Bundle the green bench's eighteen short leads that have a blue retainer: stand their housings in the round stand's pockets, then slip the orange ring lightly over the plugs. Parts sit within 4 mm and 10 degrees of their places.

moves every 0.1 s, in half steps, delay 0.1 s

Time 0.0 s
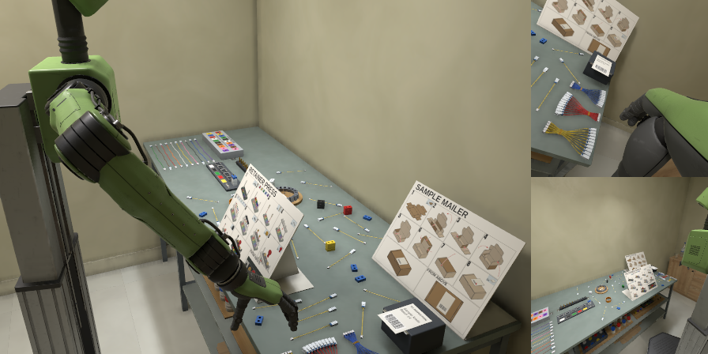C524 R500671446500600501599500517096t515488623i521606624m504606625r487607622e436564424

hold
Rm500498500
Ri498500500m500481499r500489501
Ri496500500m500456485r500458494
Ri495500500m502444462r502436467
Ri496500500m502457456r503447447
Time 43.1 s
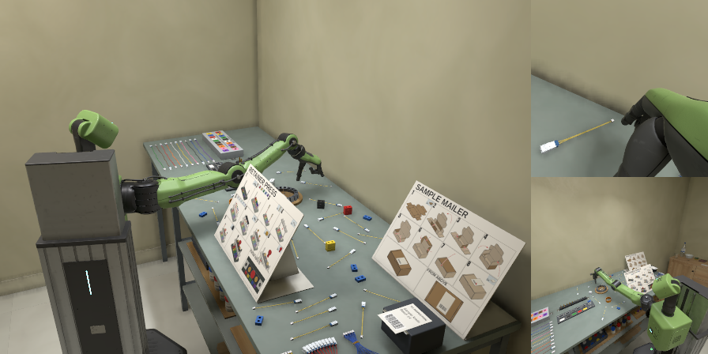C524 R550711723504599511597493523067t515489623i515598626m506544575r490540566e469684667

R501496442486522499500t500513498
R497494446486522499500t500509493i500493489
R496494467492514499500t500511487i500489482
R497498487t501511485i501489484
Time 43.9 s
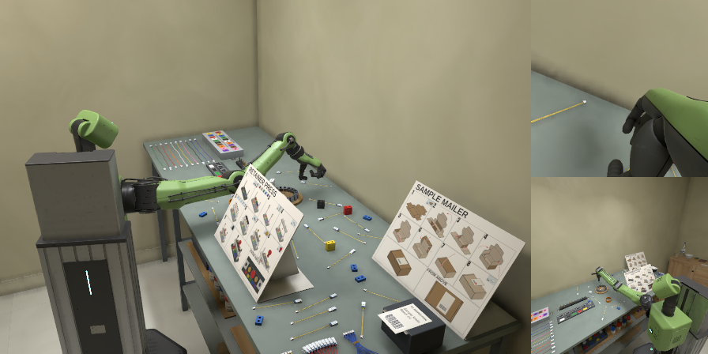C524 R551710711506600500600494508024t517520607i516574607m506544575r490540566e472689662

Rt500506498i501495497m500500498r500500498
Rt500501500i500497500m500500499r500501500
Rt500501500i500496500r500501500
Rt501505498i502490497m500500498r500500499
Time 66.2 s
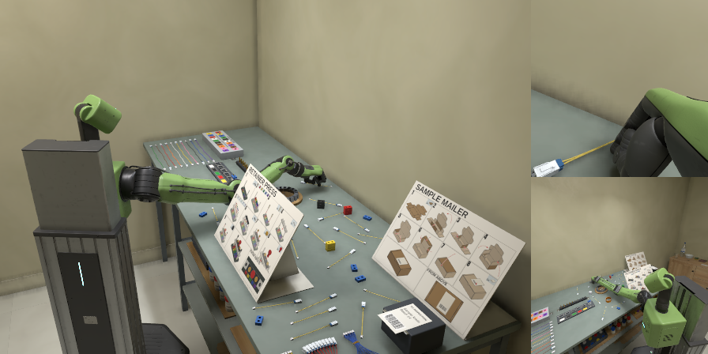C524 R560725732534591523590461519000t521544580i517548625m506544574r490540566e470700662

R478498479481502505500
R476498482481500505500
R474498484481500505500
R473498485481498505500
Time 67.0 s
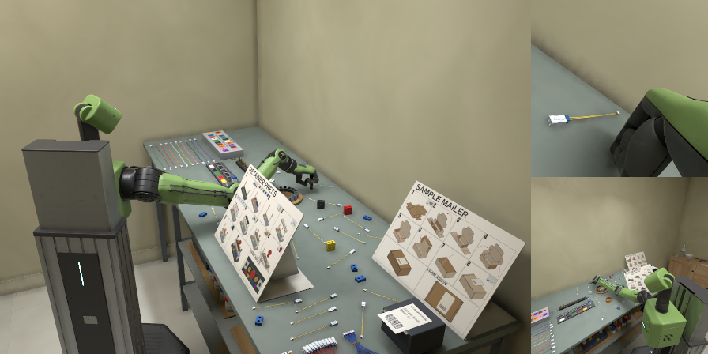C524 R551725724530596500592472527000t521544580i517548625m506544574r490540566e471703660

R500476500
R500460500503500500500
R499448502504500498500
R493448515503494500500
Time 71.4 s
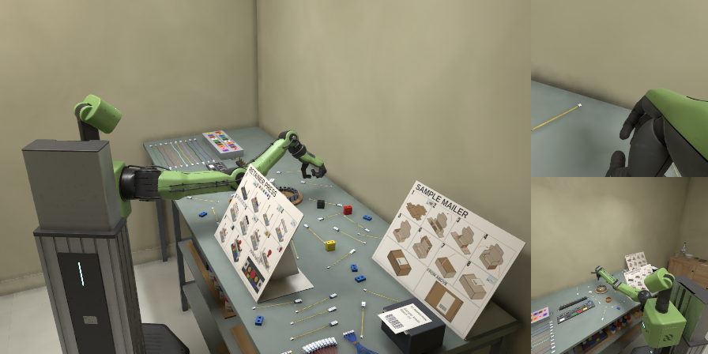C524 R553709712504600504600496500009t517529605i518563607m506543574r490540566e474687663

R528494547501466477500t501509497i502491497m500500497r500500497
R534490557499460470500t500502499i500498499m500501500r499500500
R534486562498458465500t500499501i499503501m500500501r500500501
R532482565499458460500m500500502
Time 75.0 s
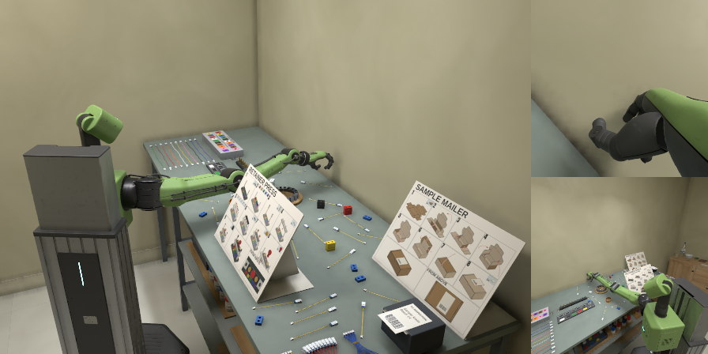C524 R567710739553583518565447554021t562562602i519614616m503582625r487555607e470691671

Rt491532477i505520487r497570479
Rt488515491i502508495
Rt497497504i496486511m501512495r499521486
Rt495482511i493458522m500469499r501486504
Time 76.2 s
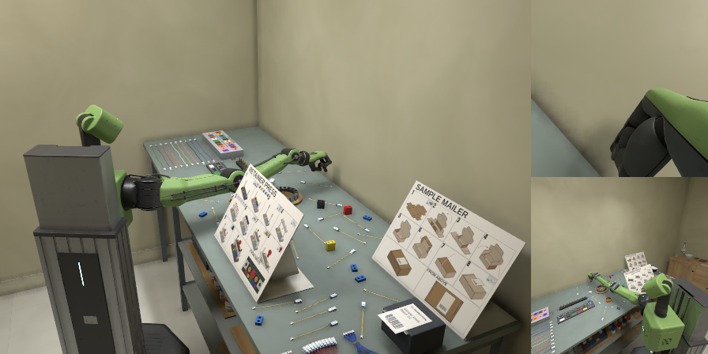C524 R567710739553583518565447554000t523545581i517549625m506543578r490540567e470691671

Rm500500497
hold
hold
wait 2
R498498499
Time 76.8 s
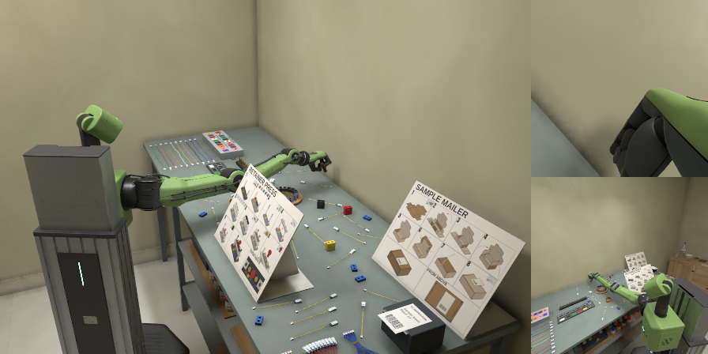C524 R567710739553583518565447554000t521544580i518547624m506543574r490540566e470691671

hold
R500498500
hold
hold
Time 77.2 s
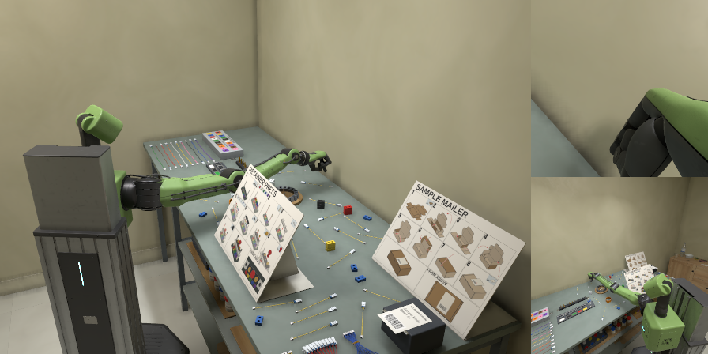C524 R567710739553583518565447554000t521544580i518547624m506543574r490540566e470691671

R505510497509504505500
R511524493516508508500
R515538492519508508500
R511550493516506506500
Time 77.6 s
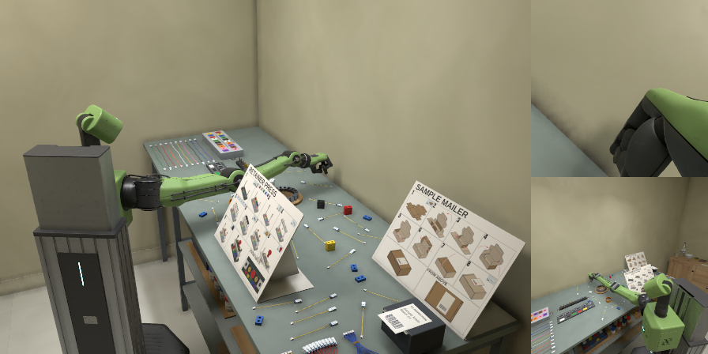C524 R569713738550583522569446548000t521544580i518547624m506543574r490540566e470690670

R505550497510502501500
R501542498504500498500
R500530500503500497500
R500520500
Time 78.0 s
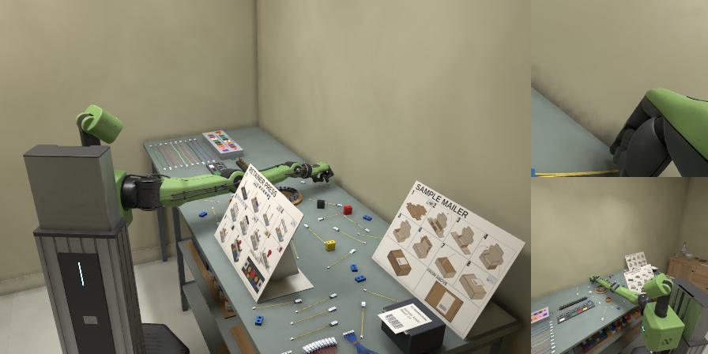C524 R570723738550582527570443543000t521544580i518547624m506543574r490540566e470691670

R500514500500498497500e500508500
R500512500
hold
hold
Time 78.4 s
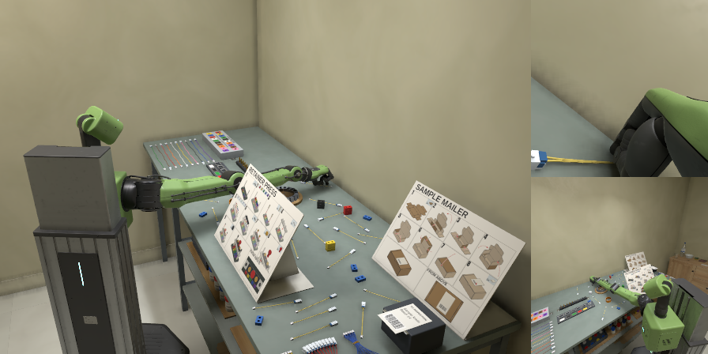C524 R570726738551581528569442543000t521544580i518547624m506543574r490540566e470693670

R500502500
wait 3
R500500500i499501500
hold
Ri499502501
hold
Ri499503501
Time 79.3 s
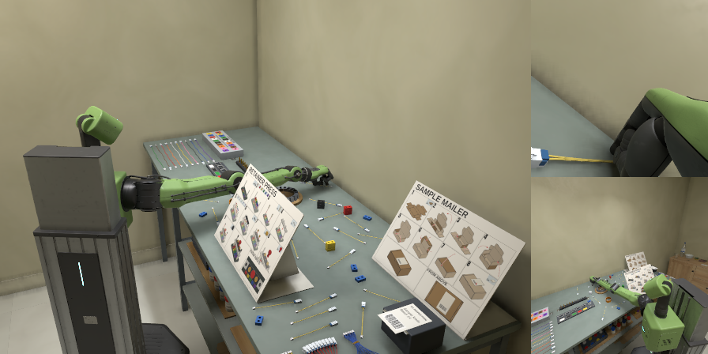C524 R570726738551581528569442543000t521544580i517547624m506543574r490540566e470693670

hold
hold
R499500494496502505500i500499500
R499498489494504511500
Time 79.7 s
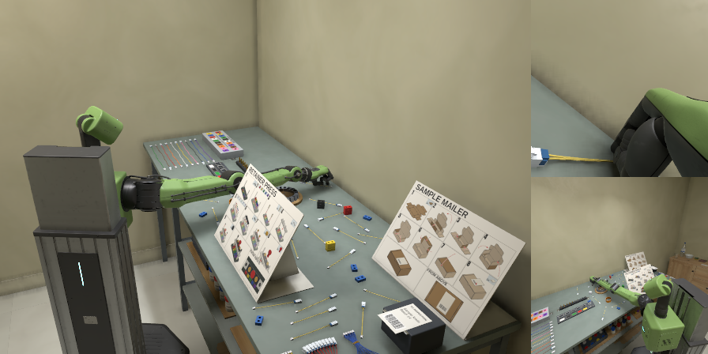C524 R570726737551582527569442543000t521544580i517550625m506543574r490540566e470693670

R497498485491506514500i500498499
R494498485491506514500
R493498481489504517500i500498499
R491498477486504520500i499501501
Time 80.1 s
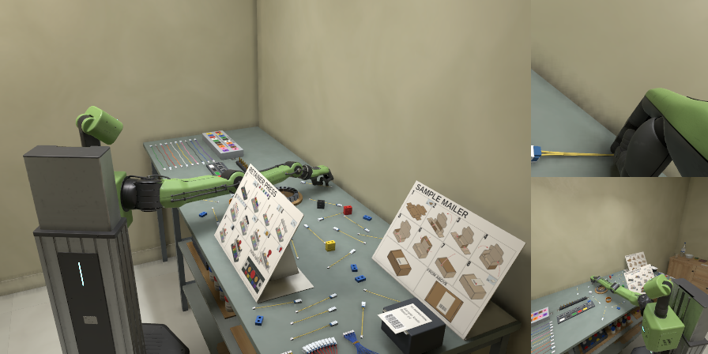C524 R569726735545587521575451544000t521544580i517549625m506543574r490540566e470692670

R486498473483504520500i499502501
R486500473485502518500i499500500
R485500474485500518500i500495499
R481500476485500518500
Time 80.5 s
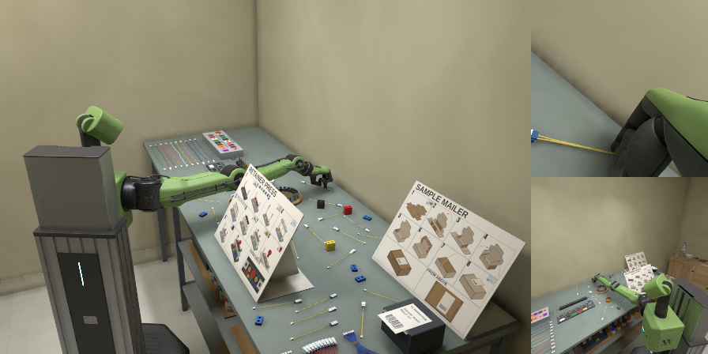C524 R566726728531595510583468547000t521544580i516552626m506543574r490540566e471687670

R480502481486498517500i501494498
R478502482486498517500i500496499
R477502481487498518500
R476504482487496518500
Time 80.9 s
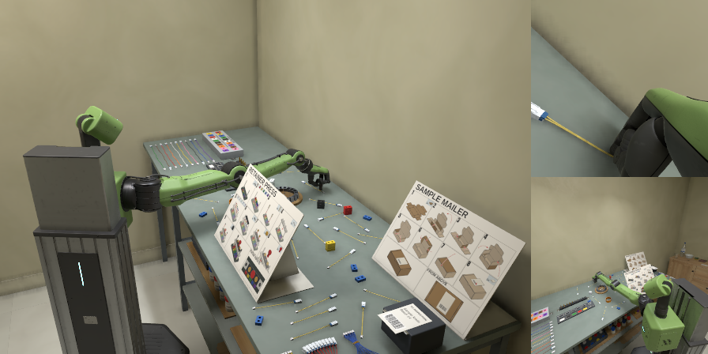C524 R561725724519598500585484550000t521544580i517546624m506543574r490540566e471684669

R475504487489496517500i500499500
R476504488490498515500
R484506494494498511500i500499500
R493504496
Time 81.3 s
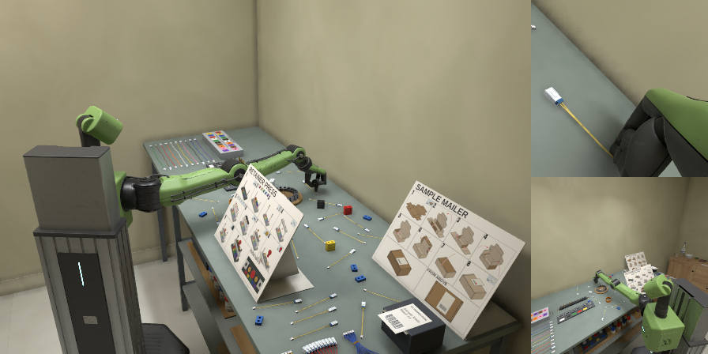C524 R556725720508599493585497552000t521544580i518546624m506543574r490540566e472682669

R498496499i500501500
R500486500
R502468501503498500500
R500454500i500501501
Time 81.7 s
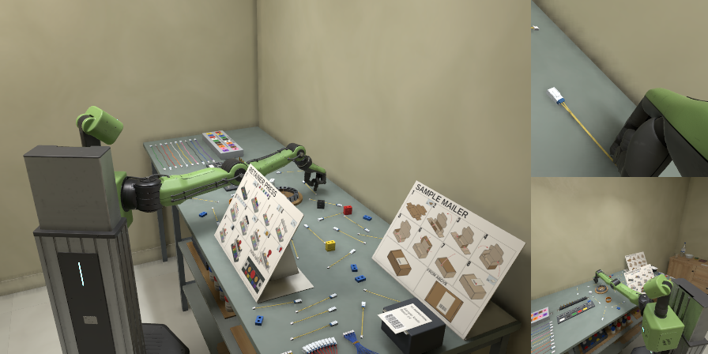C524 R555724720507600493585498553000t521544580i518546624m506543574r490540566e472681669

R498446499504498498500e501484496
R498448499504498498500e501496496
R498468499503498500500
hold
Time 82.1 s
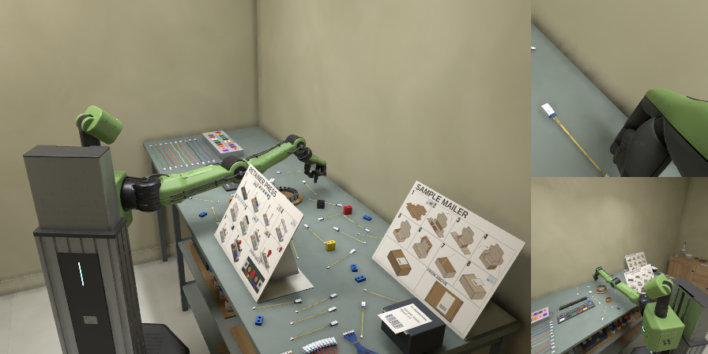C524 R555713720507600496584496554000t521544580i518548624m506543574r490540566e472678668

hold
hold
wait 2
Rt500501502i499503501
Rt499499518i498517504
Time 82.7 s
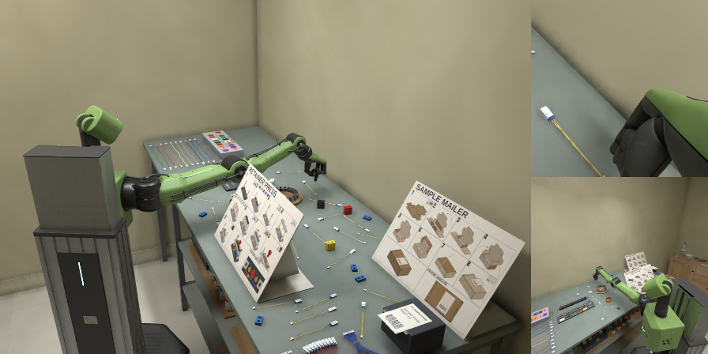C524 R555712720507600496584496555000t521544580i518547624m506543574r490540566e472678668

Rt497481538i497538504
Rt495458541i498547500
Rt495447526i500542496
Rt497462508
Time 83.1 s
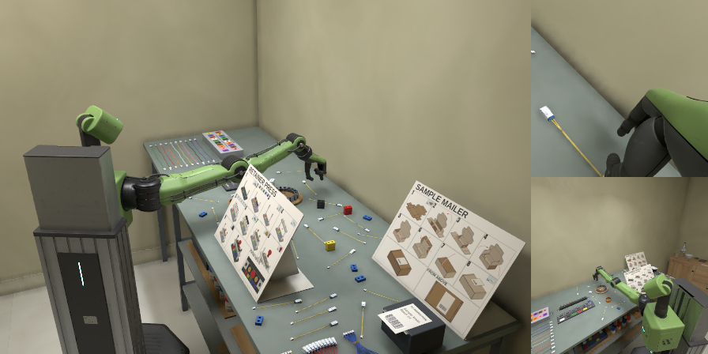C524 R555712720507600496584496555032t517519622i515587628m506543574r490540566e472678668

Rt499480498
Rt500493498
hold
hold
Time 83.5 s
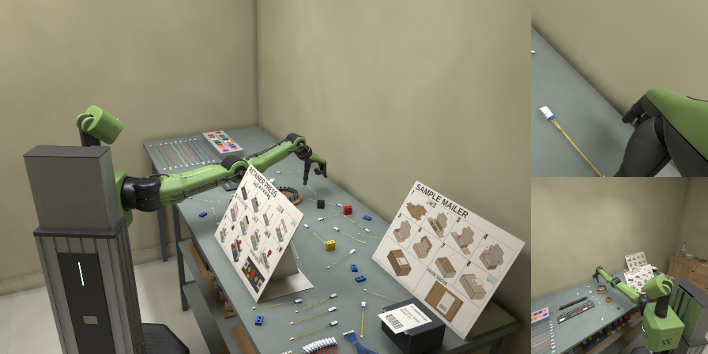C524 R555712720507600496584496555069t515489623i515603625m506543574r490540566e472678668

Rt500499500
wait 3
R505498488500512500500t500508501i500492501
R506498474500522500500t500511501i500488501
R504498470500528500500t500512501i500488500
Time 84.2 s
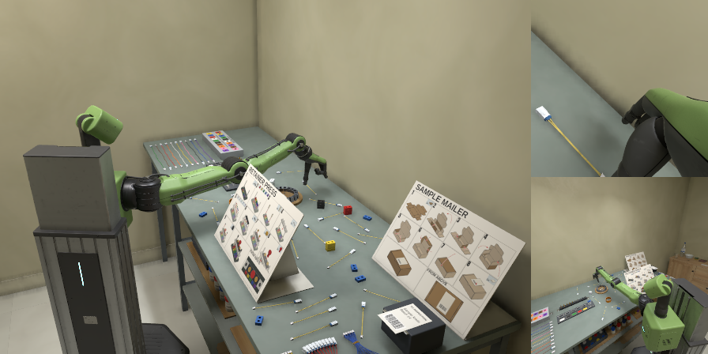C524 R556712719507600496585496552069t515489623i515602625m506543574r490540566e472679668

R502496473501526498500t500511498
R498496483500516497500t500511492i500493489
Rt500513484i500489482
Rt500510485i500489484
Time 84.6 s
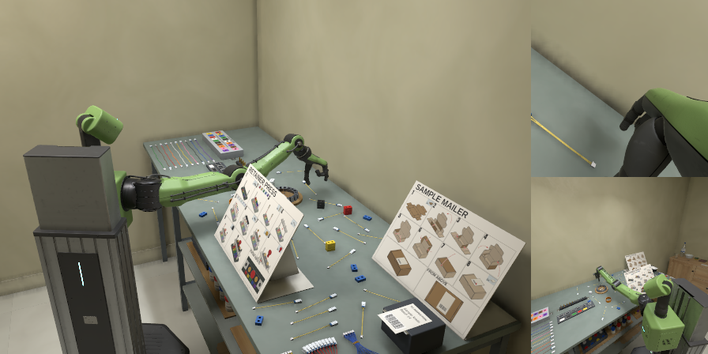C524 R556712714507600495593495536042t516508620i516585621m506543574r490540566e473686666

Rt501511489i501490491
Rt501512495i501490498
Ri501489499
Rt501510500i501489500
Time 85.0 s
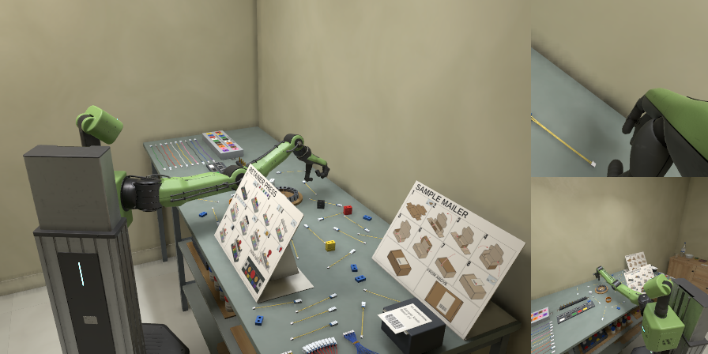C524 R556712714507600494593495536021t517522607i517571608m506543574r490540566e473686666

Rt501506500i501495500
Rt501505500i501496500
Rt500501500i500499500
Rt500499499i501493498m500500499r500500499
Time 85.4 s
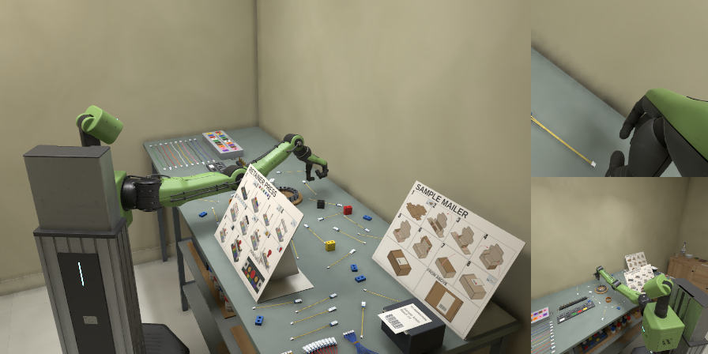C524 R556712714507600494593495537009t518530607i518564608m506543574r490540566e473686666

Rt500499500i500499500m500501500r499500500
Rt500503498i500496498m500500499r500500499
Rt501510496i501493496m500500497r500500498
Rt500502500i500502500m500500501r500500501
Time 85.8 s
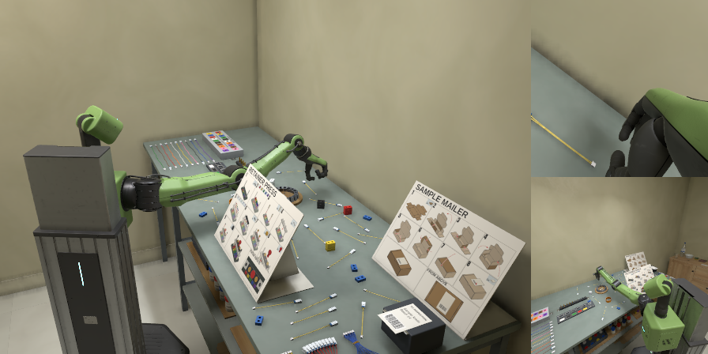C524 R556712714507600494593495537006t518531606i518560607m506544573r490540565e473686666

Ri499504502r500500501
Rm500500502
hold
R499504502
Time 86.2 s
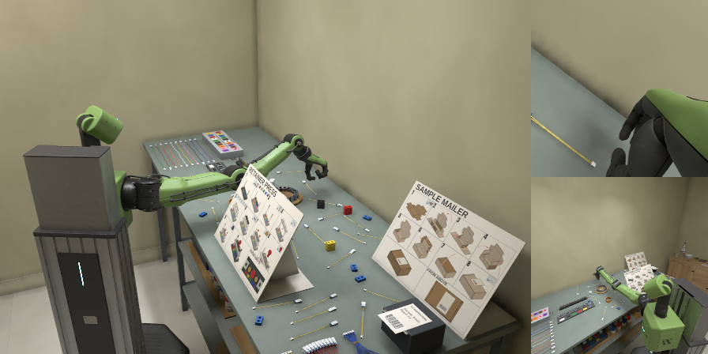C524 R556712714507600494593495537006t518532606i518562608m506544574r490540566e473686666

R495522509502506501500
R493540518503510503500
R493554518503510503500
R495556512500508503500
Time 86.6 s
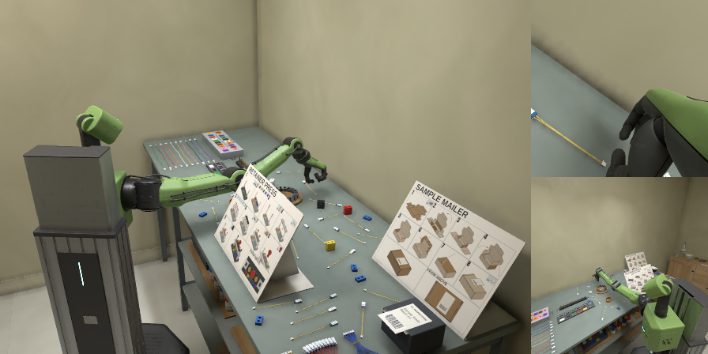C524 R555716716506600495594496533006t518532606i518562608m506543574r490540566e473688666

R498550506499504502500
R499540502497502500500
R499526502
R498518499
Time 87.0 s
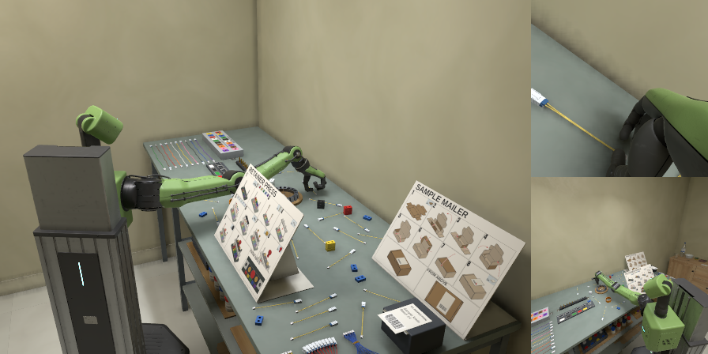C524 R555727717505600494596497529006t518532606i518562608m506543574r490540566e472692668

R498514499499500502500e500504500
R500510500e499494502
hold
hold
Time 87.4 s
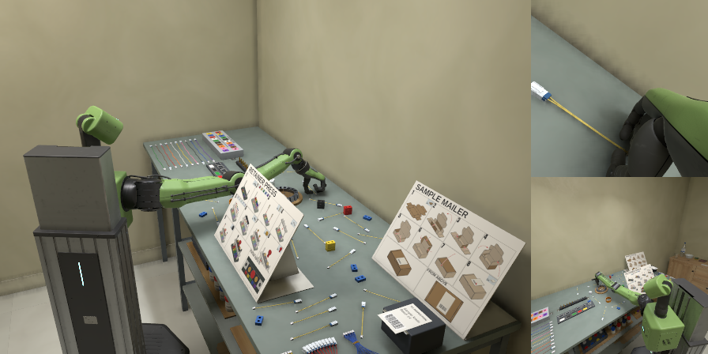C524 R555730717504600494596498529006t518532606i518562607m506543574r490540566e472693668

hold
R500500500500500500500t500504500i500496500
R502498501t500505500
Ri501495500
Ri501496500
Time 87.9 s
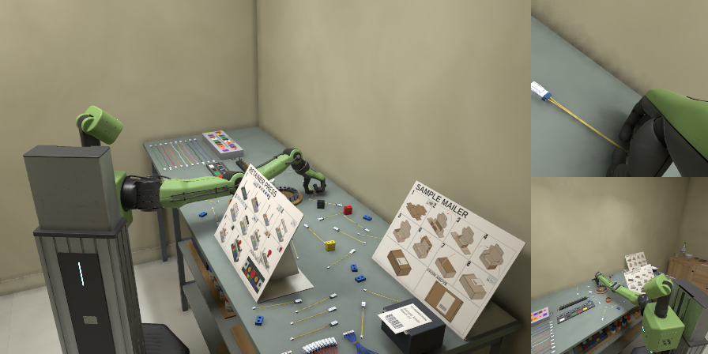C524 R555730717504600494596498529004t518533606i518561607m506543574r490540566e472693668

Ri501496500
Rt500501500i500495500
Rt500502500i500496500
Rt500503500i500496500
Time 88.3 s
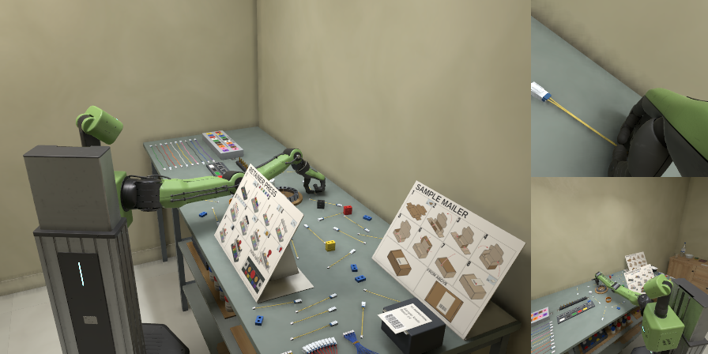C524 R555730717504600494596497529000t518537606i519556608m506543574r490540566e472692668

Rt500503500
Rt500504500
Rt500504500
Rt500501499r500500499
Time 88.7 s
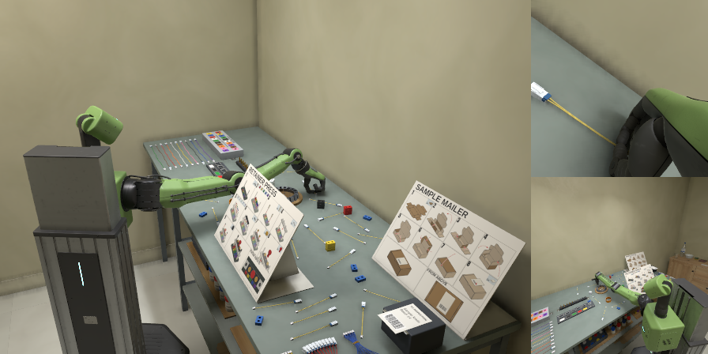C524 R555730717505600494596497529000t518539607i519552608m506543574r490540566e472692668

Rm500500498r500500498
hold
Rt500501499i500497499m500500497r500500498
hold
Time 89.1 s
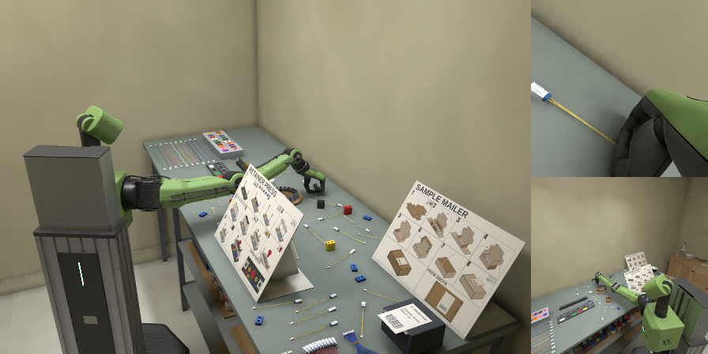C524 R555730717505600494596497529000t518539606i519552608m507543572r490540564e472692668

R500498500
R500492500
R500484500501500498500
R500480500
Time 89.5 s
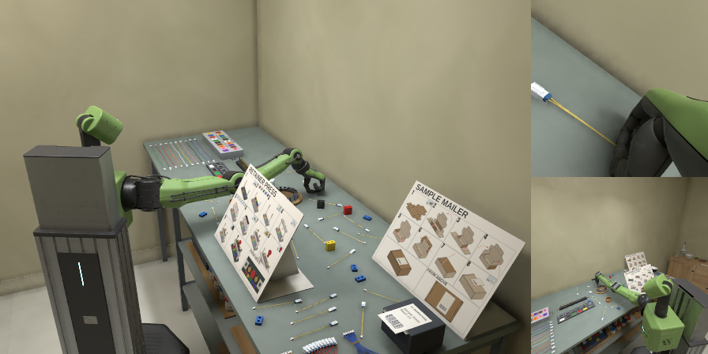C524 R555729717504600494596498529000t518539606i519551608m507543571r490540563e472692668

R500476500
R500466500503498500500
R500452500504498498500
R498436499505496497500
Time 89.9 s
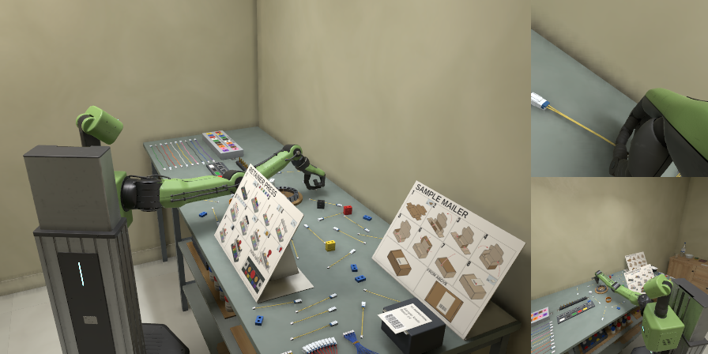C524 R555725717505600495595496530000t518539606i519551608m507543571r490540563e472691667

R498424499505496497500
R498422499508496496500
R498430499508496496500
R500458500505496497500
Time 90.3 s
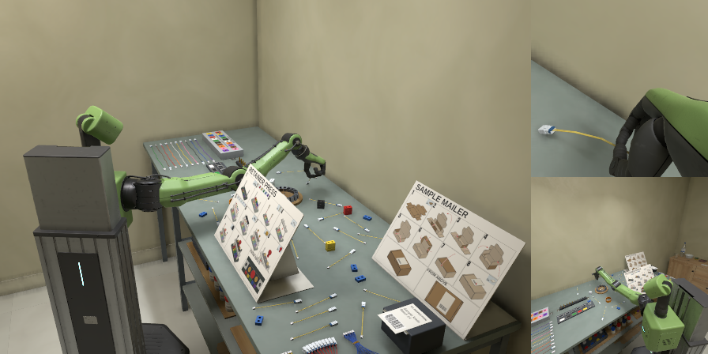C524 R555711717508600500594493532000t517539606i519551608m507543571r490540563e473687667

R500486500
hold
hold
hold
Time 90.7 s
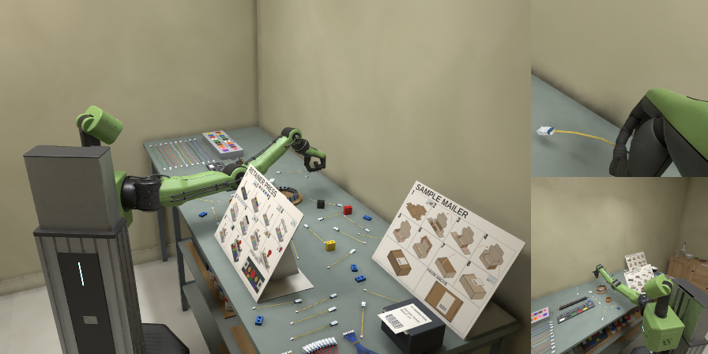C524 R555703717509600503594490534000t517539606i519551608m507543571r490540563e473685666

R499494502
R499484502e500486500
R500472500e500472500
R500462500e500462500
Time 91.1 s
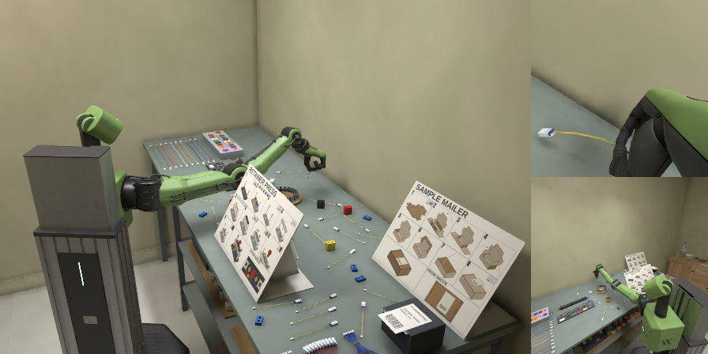C524 R555702717509600503594490534000t517539606i519551608m507543571r490540563e473684666

R500456500e500458500
R500448500e500454500
R500446500e500454500
R500448500e500454500
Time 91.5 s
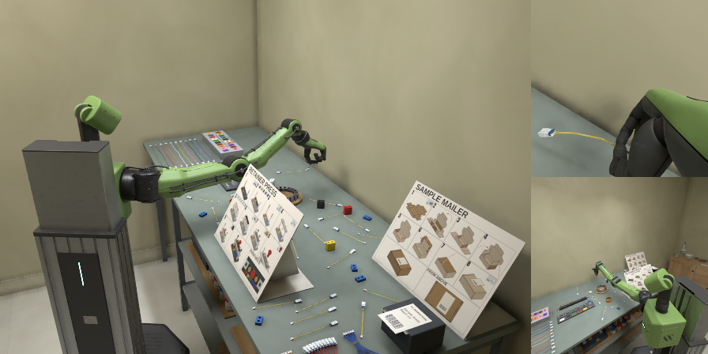C524 R555693717510599503594490534000t517539606i519551608m507543571r490540563e473675666

R500454500e500456500
R500452500e500454500
R500452500e500456500
R500454500e500456500
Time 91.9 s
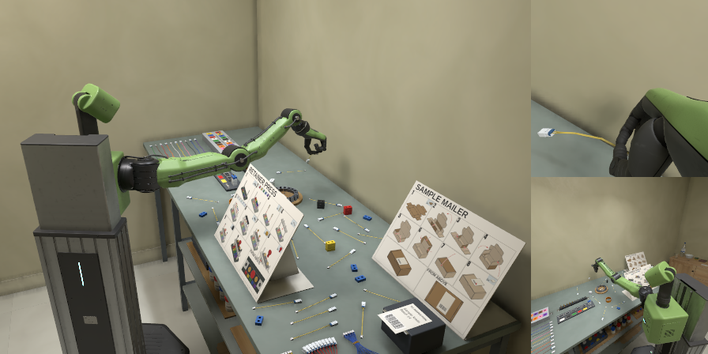C524 R555682717510599503594490534000t517539606i519551608m507543571r490540563e473665666

R499456502e500456500
R500452503e500454500
R502452501e500454500
R500454500e500456500
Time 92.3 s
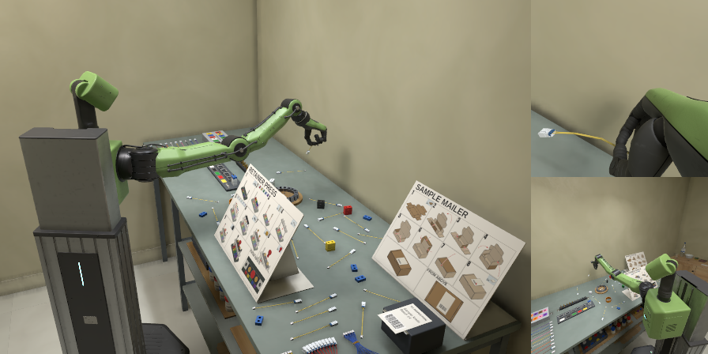C524 R555673717510599503594490534000t517539606i519551608m507543571r490540563e473655666

R500454500e500456500
R500454500e500456500
R500452500e500454500
R500452500e500454500
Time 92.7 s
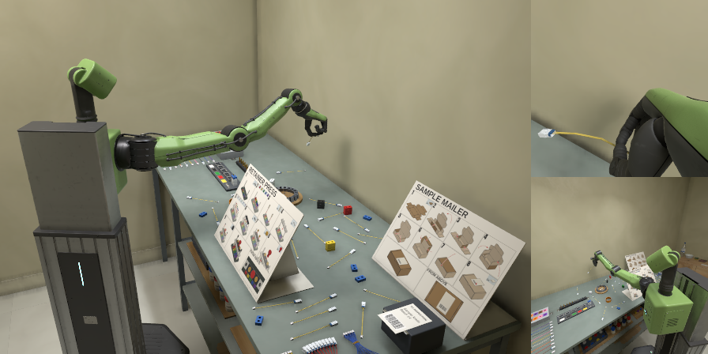C524 R555662717510599503594490534000t517539606i519551608m507543571r490540563e473645666

R500452500e500454500
R499456502e500456500
R499466502e500458500
R500478503e500470500
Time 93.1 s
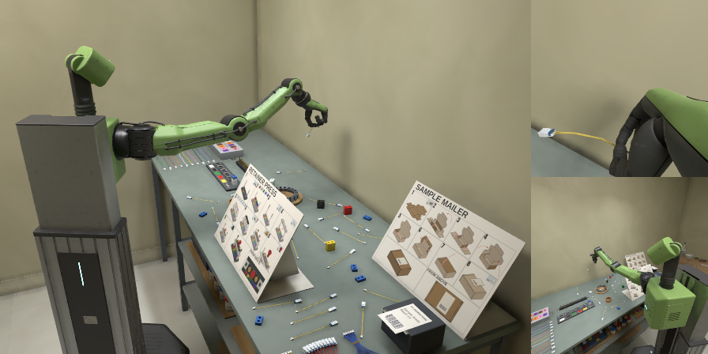C524 R555652717509599503594490534000t517539606i519551608m507543571r490540563e473635666

R500488500e500484500
hold
hold
hold
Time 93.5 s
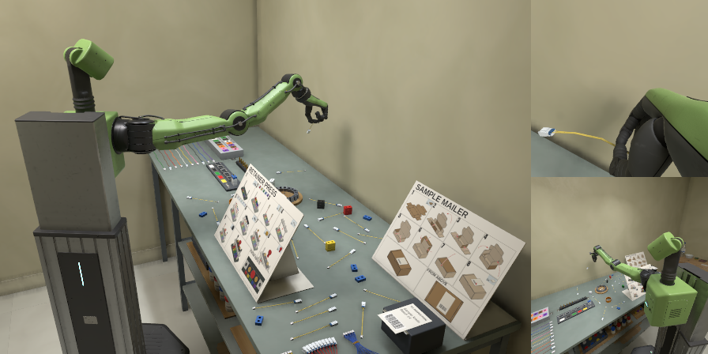C524 R555649717509600503594490534000t517539606i519551608m507543571r490540563e473631666

R503498497500500497500
R523498482499504489500
R546496463498508480500
R567488444498510467500
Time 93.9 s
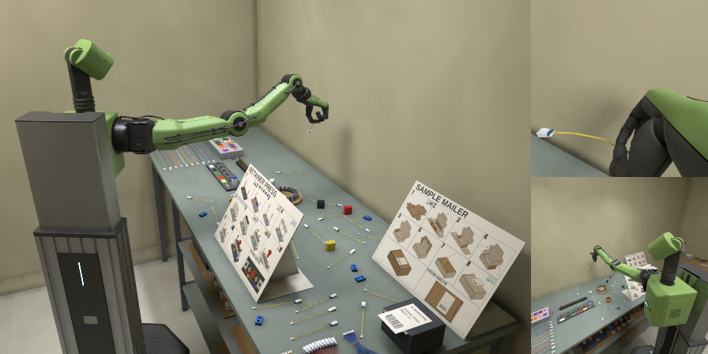C524 R557649716513599502594487533000t517539606i519551608m507543571r490540563e474632665

R579478433496508458500
R578466435494504451500
R571456442492498447500
R556448458488492446500
